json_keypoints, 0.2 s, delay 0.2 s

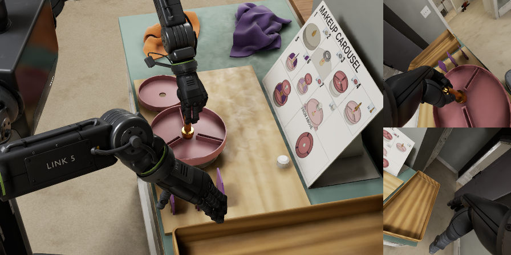R 463 -320 377, 0 0 -100, 100 0 0, 81, tips 13 -10 103, 18 89 104, 3 90 105, -11 90 102, -24 88 86. L 417 164 121, -1 1 -100, -45 89 2, 10, tips 14 -29 105, 19 -52 106, 4 -50 106, -8 -35 48, -18 -35 43. Base. Camera 517 -969 1205, -6 71 -70, 100 8 0
{"right": {"points": [463.7, -320.1, 497.1, 413.1, -319.9, 377.2, 513.7, -319.8, 377.0], "thumb": [12.5, -10.4, 103.3], "index": [17.7, 89.0, 104.3], "middle": [3.3, 89.6, 105.3], "ring": [-10.5, 89.9, 102.2], "little": [-23.7, 87.8, 85.8]}, "left": {"points": [418.1, 162.1, 240.8, 410.6, 177.0, 121.1, 423.9, 150.4, 120.6], "thumb": [13.7, -28.8, 104.6], "index": [19.3, -52.1, 105.5], "middle": [4.4, -50.1, 105.8], "ring": [-8.2, -35.3, 47.5], "little": [-18.2, -34.7, 42.9]}, "base": [0.0, 0.0, 0.000]}

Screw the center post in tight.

{"right": {"points": [462.5, -319.5, 497.6, 412.0, -319.4, 377.7, 512.6, -319.4, 377.6]}, "left": {"points": [417.1, 162.8, 241.2, 419.2, 173.3, 121.3, 414.7, 153.8, 121.2], "thumb": [12.9, -48.6, 96.7], "index": [17.5, -38.8, 100.5], "middle": [4.5, -38.6, 100.7], "ring": [-8.3, -34.8, 47.9], "little": [-17.9, -34.7, 42.8]}, "base": [-0.1, 0.1, 0.000]}
